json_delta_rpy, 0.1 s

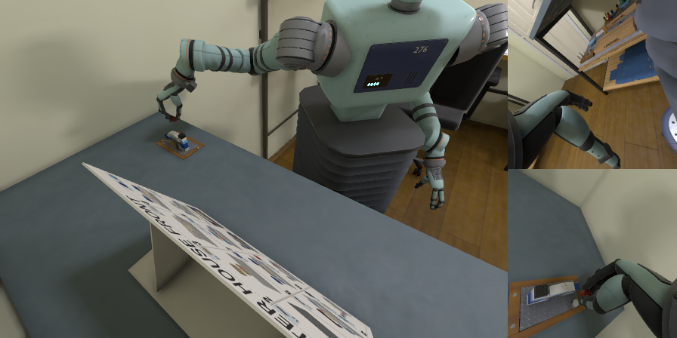R -9 -601 890, 1 0 -100, -14 -99 0, 8, tips 12 28 104, 20 48 105, 6 50 105. L 174 250 570, -1 0 -100, -100 0 1, 81, tips 13 10 103, 18 -89 104, 3 -90 105. Base. Camera 692 -418 1286, -73 6 -68, 12 99 -4

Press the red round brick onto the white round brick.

{"right": {"position": {"x": -5.4, "y": -2.7, "z": -7.0}, "rotation": {"roll": -0.2, "pitch": 0.2, "yaw": -5.3}, "grip": 0.00}}
